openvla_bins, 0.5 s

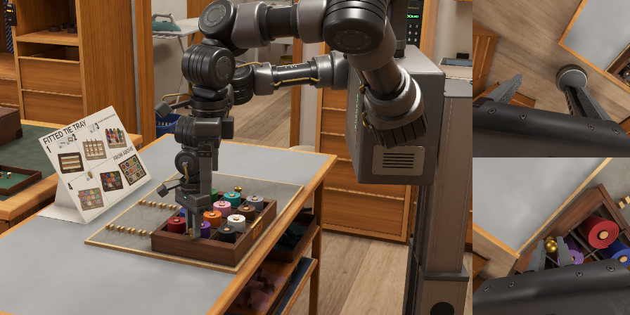R -117 201 1818, 0 94 34, -59 -27 76, 23. L -50 34 1244, 0 94 34, 6 -34 94, 110. Base. Camera 894, 0 -94 -34

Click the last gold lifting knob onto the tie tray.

128 135 131 128 128 128 30 128 128 128 128 128 128 255 128 128 128
